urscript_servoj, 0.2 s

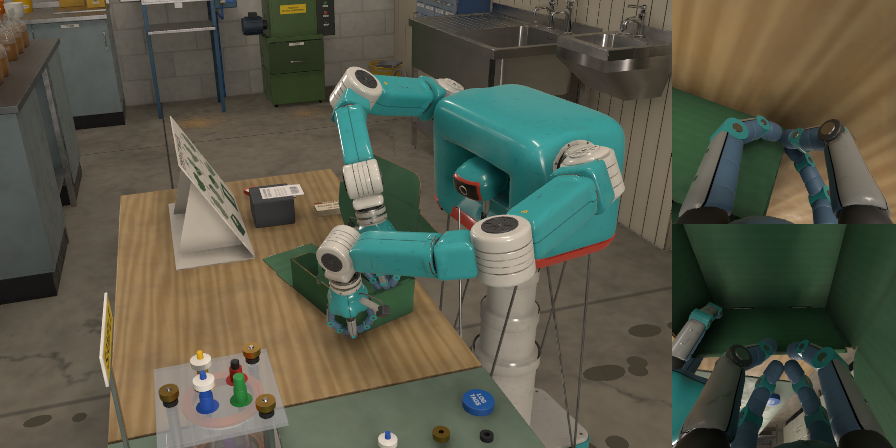R joints 114 10 -101 71 -49 55 102, 411 139 95, -11 27 -96, -83 51 24, 14, tips 0 -18 127, 13 0 125, 0 9 124, -10 0 123. L joints 78 45 -77 82 -78 77 121, 496 163 18, -17 -19 -97, 29 93 -24, 7, tips 0 5 115, 12 0 118, 0 -15 119, -9 0 118. Torso joints 375. Base. Camera 911 1197 777, -32 -85 -43, -93 37 -3
servoj([1.9915, 0.1706, -1.7708, 1.2400, -0.8491, 0.9529, 1.7773]) # right
rq_move(226) # right
set_thumb([0.000, -0.018, 0.127]) # right
set_index([0.013, 0.000, 0.125]) # right
set_middle([0.000, 0.009, 0.124]) # right
set_ring([-0.010, 0.000, 0.123]) # right
servoj([1.3660, 0.7914, -1.3521, 1.4284, -1.3617, 1.3501, 2.1121]) # left
rq_move(241) # left
set_thumb([0.000, 0.005, 0.115]) # left
set_index([0.012, 0.000, 0.118]) # left
set_middle([0.000, -0.015, 0.119]) # left
set_ring([-0.009, 0.000, 0.118]) # left
set_torso([0.375])
set_base([0.000, 0.000, 0.0000])

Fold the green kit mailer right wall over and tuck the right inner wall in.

servoj([1.9852, 0.1642, -1.7740, 1.2341, -0.8518, 0.9488, 1.7756]) # right
rq_move(233) # right
set_thumb([0.000, -0.013, 0.125]) # right
set_index([0.012, 0.000, 0.125]) # right
set_middle([0.000, 0.009, 0.123]) # right
set_ring([-0.009, 0.000, 0.123]) # right
servoj([1.3662, 0.7912, -1.3512, 1.4284, -1.3593, 1.3498, 2.1120]) # left
rq_move(255) # left
set_thumb([0.000, 0.001, 0.112]) # left
set_index([-0.007, 0.000, 0.105]) # left
set_middle([0.000, 0.007, 0.104]) # left
set_ring([0.011, 0.000, 0.103]) # left
set_base([0.000, 0.000, 0.0002])
